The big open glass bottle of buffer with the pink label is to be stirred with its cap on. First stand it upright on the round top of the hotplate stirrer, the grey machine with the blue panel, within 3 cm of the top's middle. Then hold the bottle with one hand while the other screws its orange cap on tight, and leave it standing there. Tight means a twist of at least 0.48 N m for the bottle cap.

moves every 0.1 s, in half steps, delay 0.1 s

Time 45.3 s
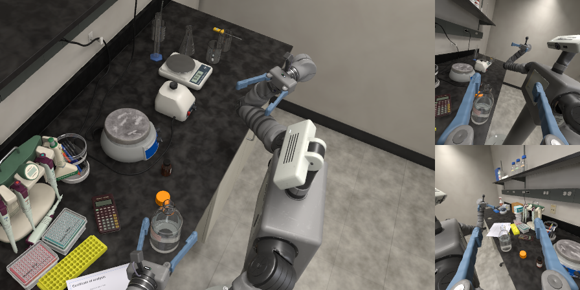C548 R563759529427507432432496573124e576828590 L508776413531507595594485470124e518850353

hold
L500502500
L497508503501500502500e508502492
L494518510502500506500e521506478
L490532515505500509500e539510460
L485546523506500513500e555512443
L481564530508502514500e571508427
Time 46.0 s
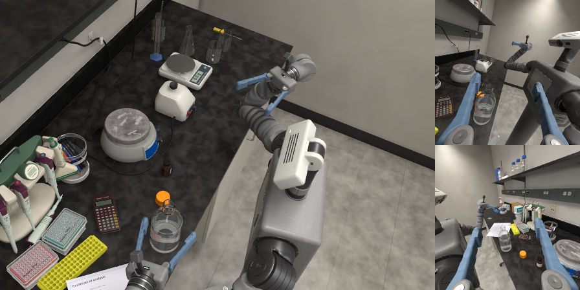C548 R563759529427507432432496573124e576828590 L507780414531507595595488470124e521850350

L479580535510500514500e584502415
L480596539512498513500e596494405
L480610541511494511500e603482401
L482624540510490508500e603466401
L485634537508486506500e598452405
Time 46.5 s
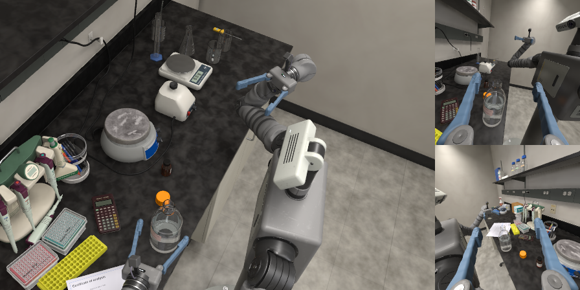C548 R563759529427507432432496573124e576828590 L503797422530503595595499470124e537851334

L488644530505484503500e590442411
L494646522502480501500e578434421
L498646515498480499500e564430432
L505638509493480498500e551432444
L507622504489482499500e538438456
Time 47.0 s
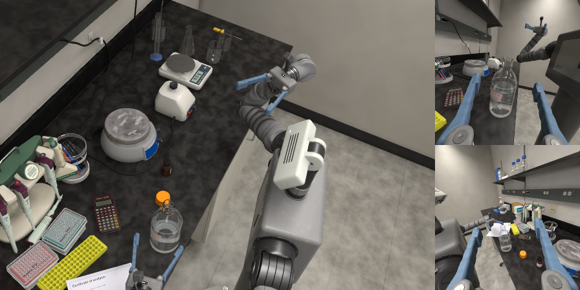C548 R563759529427507432432496573124e576828590 L501825427519500598598501481124e555840317

L508598500489484499500e526448466
L508568498e516462477
L505538496494494500500
hold
hold
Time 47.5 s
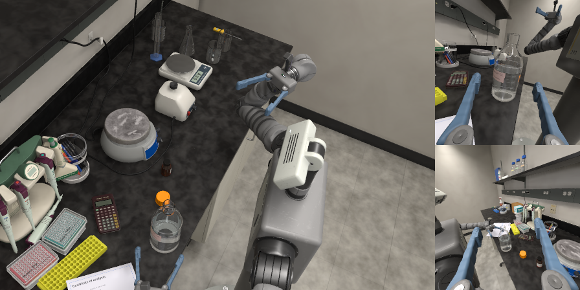C548 R563759529427507432432496573124e576828590 L502841427511505599599500489124e560831310

hold
R494506502501504498500 L500500500500500500500
R485512506500508494500
R471520516503514487500
R456526527503522481500
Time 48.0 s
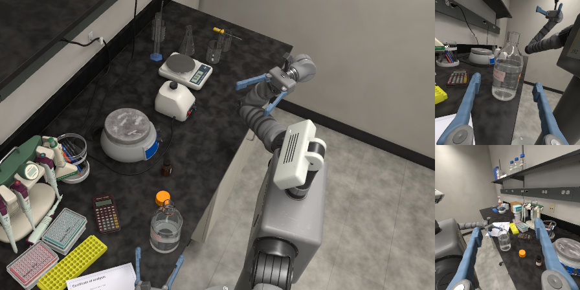C548 R562760529425509434434497575124e577828591 L503842427511505599599500489124e560830310

R438528540503528474500
R424526548505534472500
R408522550506536469500
R394520546506538467500e562458529
R380518533506538469500e550440530
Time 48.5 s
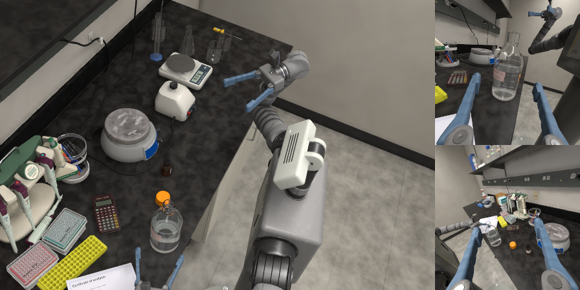C548 R548765537417525450450506586124e588828594 L503842427511505599599500489124e560830310

R372516517505536472500e537422529
R373516498504532476500
R379518482503528481500e532398526
R390520470502522483500e535392521
R406524466501518487500e519400516
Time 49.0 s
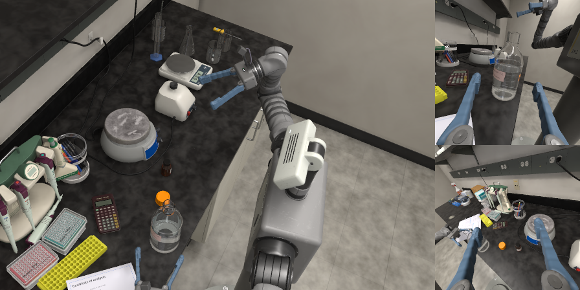C548 R521769538415544472473510596124e598808601 L503842427511505599599500489124e560830310

R415526463499514490500e476426504
R417530456500514492500
R409538440501514489500
R405552425501516489500
R408564415503516487500
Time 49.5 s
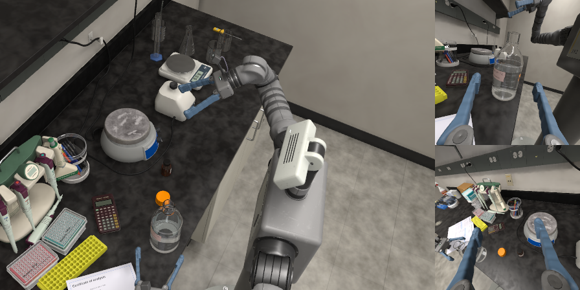C548 R505775530416551480483511598124e590798601 L503842427511505599599500489124e560830310

R415576411503516487460
R427584408503516487500
R437594407503516487500
R452604409503516487500e401474442
R466612414502518485500e419460446 L500500500
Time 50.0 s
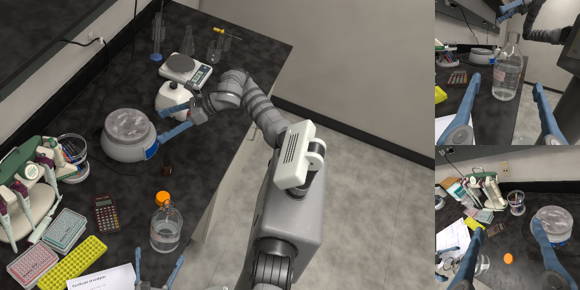C548 R489791513420559490496511599103e561794591 L503842427511505599599500489124e560830310

R480620420502518485500e430446449
R495626429503520482500e435442445
R512632439503520481500e438442442
R528634451502522479500e441442437
R542636464502524477500e445444434
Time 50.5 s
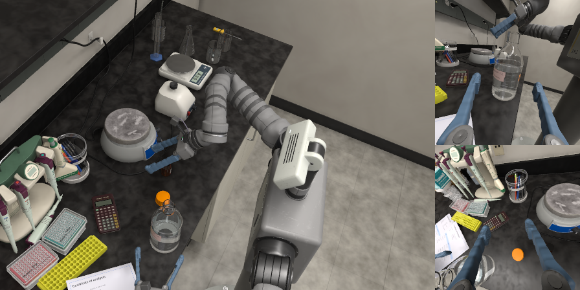C548 R487816498427568502511508599084e545785580 L503842427511505599599500489124e560830310

R556634476504526476500e448446433
R566628490503528474500e453450434
R571612501503526474500e460456438
R565590509502524479500e470466450
R551566511503518482500e480478464
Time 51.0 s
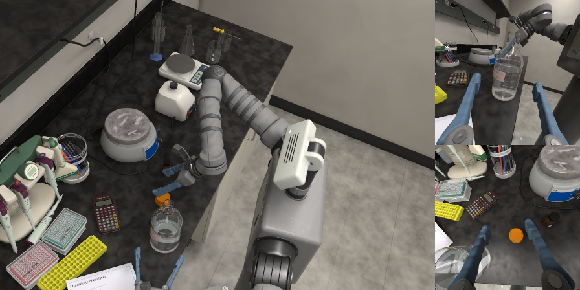C548 R498841494440578516529503596084e535774566 L503842427511505599599500489124e560830310

R533540507501512487500e488490478
R518522503
hold
hold
hold
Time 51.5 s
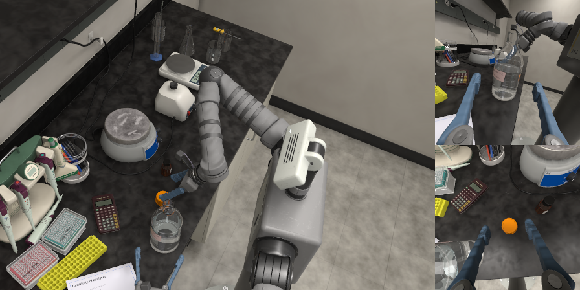C548 R504848495446582520536500593084e532771562 L503842427511505599599500489124e560830310

hold
R498506501 L501500510
R497516503e496496493 L503500524
R491532507e495496491 L505500546
R488546508 L506500567
R484558509500500500500 L509500585
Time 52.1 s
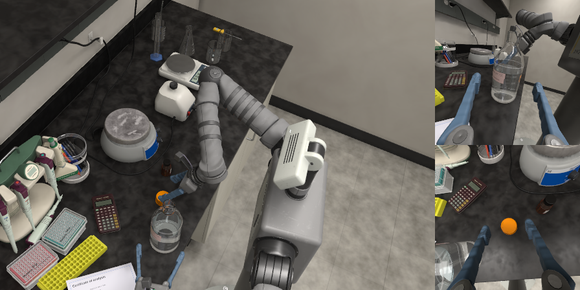C548 R503851495446582520536500593084e532771562 L503842432511505599599500489124e559832311

R482566509 L510500597
R482566509 L511502599
R484560509e490526494 L510502590
R488548508e491510490 L509502576
R491534505500500500500e493500489 L506502559
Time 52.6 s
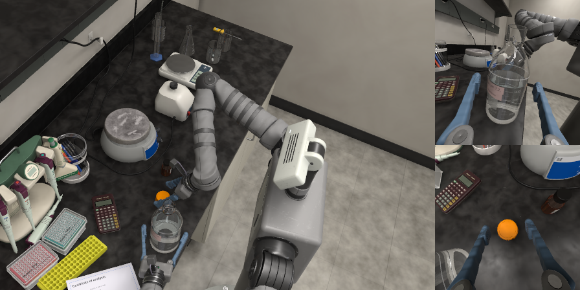C548 R499863497447582521536500593084e530778561 L505842450511505599599500489124e551842319

R494522502e496500493 L505502540
R496512501 L503502524
L501502512
hold
hold
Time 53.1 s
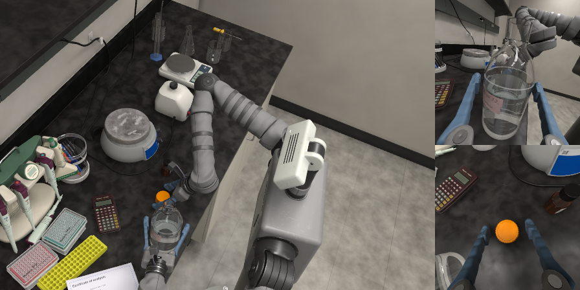C548 R498867498447582521536500593084e529778560 L506843457511505599599500489124e546846324

R500500500500500500460 L500500500500500500461
R500500500500500500460
R500500500500500500460
hold
R500500500500500500467
hold
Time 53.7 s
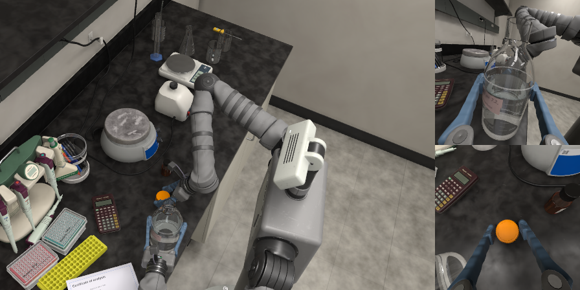C548 R498867498447582521536500593052e529778560 L506843457511505599599500489104e546846324

L498498501
R500494500 L498492501
R500484500 L498482501
R500464500 L500462500
R500444500 L500438500
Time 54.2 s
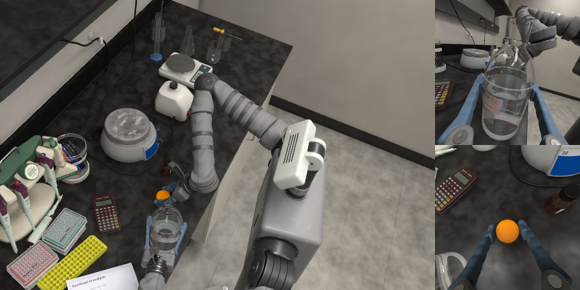C548 R498867498447582521536500593051e529777560 L506843457511506599599500489104e546845324

R500428500 L502420499
R501424502 L499412498
R500432500 L502422499
R502448499 L502438499
R500468500 L500462500
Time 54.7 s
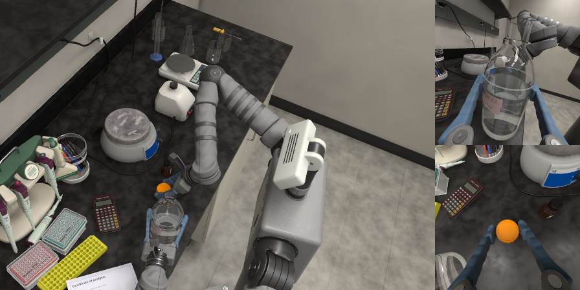C548 R498854498446582520536500593051e533770562 L506829457511506599599500489104e542840322

L500478500
hold
hold
hold
hold
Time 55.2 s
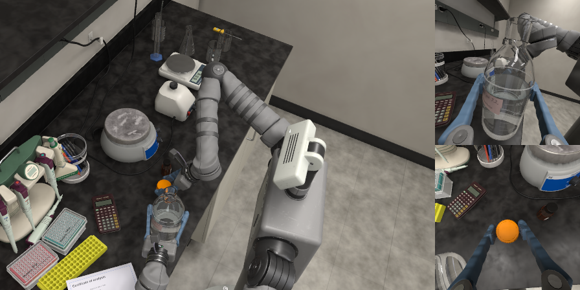C548 R498850498447582521536500593051e534767563 L506825457511506599599500489104e540838322

R496492507500496500500 L496490509
R488484516500492500500 L491484521
R477468535500484500500 L481472545
R467454553500478500500 L472464566500498500500
R462436573500470500500 L462458589500496500500
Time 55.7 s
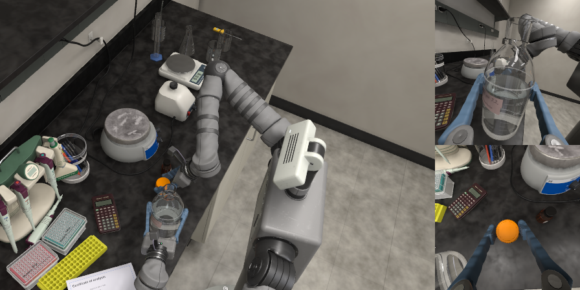C548 R496848500446582519533500595051e538767566 L505824460511506599599500489104e537839324

R462426589498464501500e635496612 L455458608501494502500
R471418599499460502500 L450462620502492501500
R482416607499458502500 L447468624502490501500
R488414607501456502500 L446470627502488499500
R490414608501456502500 L446472627500488500500
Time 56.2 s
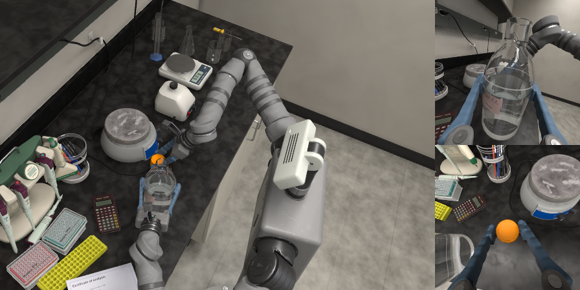C548 R490834517443582505509500600051e564766587 L496817480507505600600500493104e519840341

R484414608501454502500 L446472627500488500500
R480414607501456502500 L444474627500488500500
R475412606501456502500 L444472627500488500500
R473412607501456502500 L443474626500488500500
R473412607501456502500 L443474626501488502500
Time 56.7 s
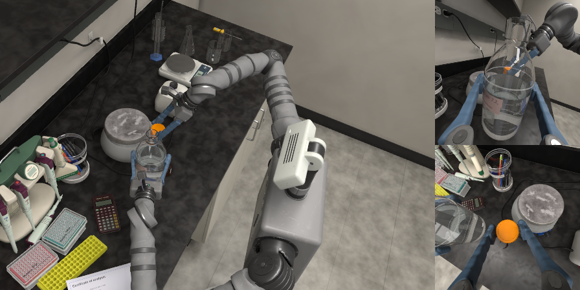C548 R487817539444582488479500598051e588773598 L485814506500505600600499500104e504837365

R473412607501454502500 L443476626501488502500
R473412605501456502500e494478493 L444480627502488501500
R473412605501456502500 L444486627502488499500
R473414607502456501500 L444492627502488499500
R471412607502456501500 L443496626500488500500
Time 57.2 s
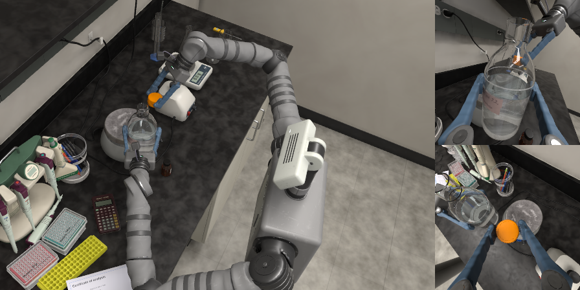C548 R481799560451582471450501587051e591772598 L474811532492505600600500508104e497835391

R473416605502456501500 L443500624500490500500
R474418601502458501500 L446502619500490500500
R478430587502464501500 L451504607
R482442569502472501500 L459508592
R489462544502482501500 L468510571
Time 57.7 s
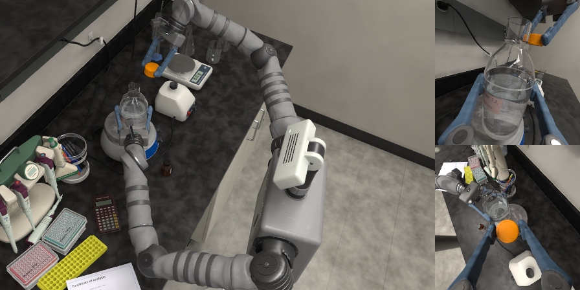C548 R476783581461582457427501568051e577762591 L463812557486505599599500514104e498829416

R493476527502490501500 L475510553
L482508534
L487504522
hold
hold
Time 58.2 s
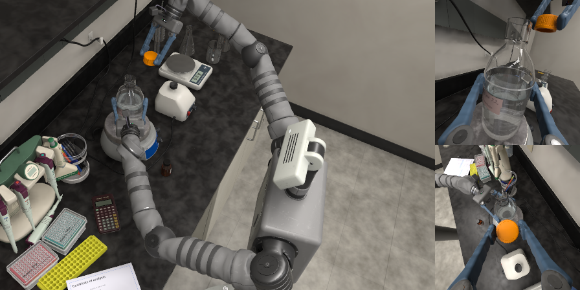C548 R475778587464582455421500562051e569757586 L459815568485505599599500515104e502826429

hold
hold
hold
hold
hold
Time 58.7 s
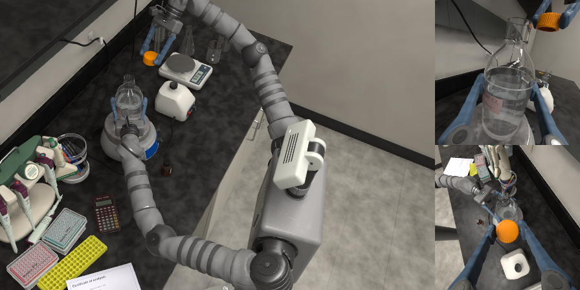C548 R475778587464582455422500562051e569757586 L458815569485505599599500515104e502826430

L502492499
hold
hold
hold
hold
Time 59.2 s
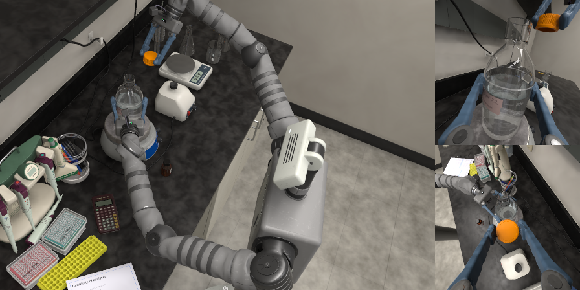C548 R475778587464582455422500562051e569757586 L458815569485505599599500515104e502826430

L499496498
L499502498
L499506498
L502510499
L502508499
